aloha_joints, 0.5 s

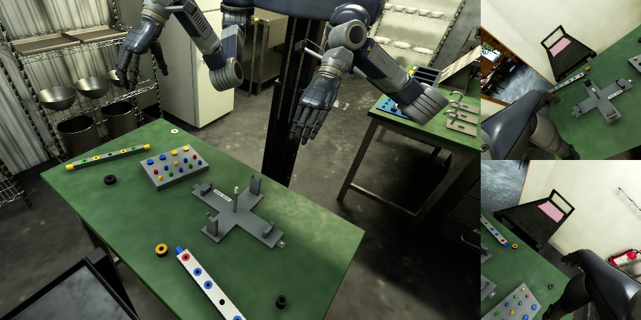R joints -27 75 29 84 -35 -110 -17, 582 -150 1232, 0 0 -100, 100 0 0, 96, tips 15 -12 123, 21 106 124, 4 106 125, -13 107 122, -28 104 102. L joints 68 78 -60 125 67 -98 46, 417 247 1158, 0 0 -100, -100 0 0, 96, tips 15 12 123, 21 -106 124, 4 -106 125, -13 -107 122, -28 -104 102. Torso joints 665. Base. Camera 1016 418 1527, -66 -40 -64, -56 83 6
[1.187, 1.361, -1.044, 2.186, 1.177, -1.702, 0.797, 1.00, 0.015, 0.012, 0.123, 0.021, -0.106, 0.124, 0.004, -0.106, 0.125, -0.013, -0.107, 0.122, -0.028, -0.104, 0.102, -0.471, 1.305, 0.499, 1.474, -0.616, -1.928, -0.302, 1.00, 0.015, -0.012, 0.123, 0.021, 0.106, 0.124, 0.004, 0.106, 0.125, -0.013, 0.107, 0.122, -0.028, 0.104, 0.102, 0.665, 0.000, 0.000, 0.000]

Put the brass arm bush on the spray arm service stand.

[1.190, 1.361, -1.040, 2.192, 1.180, -1.705, 0.799, 1.00, 0.015, 0.012, 0.123, 0.021, -0.106, 0.124, 0.004, -0.106, 0.125, -0.013, -0.107, 0.122, -0.028, -0.104, 0.102, -0.472, 1.304, 0.497, 1.483, -0.618, -1.934, -0.304, 1.00, 0.015, -0.012, 0.123, 0.021, 0.106, 0.124, 0.004, 0.106, 0.125, -0.013, 0.107, 0.122, -0.028, 0.104, 0.102, 0.665, 0.108, 0.020, 0.061]
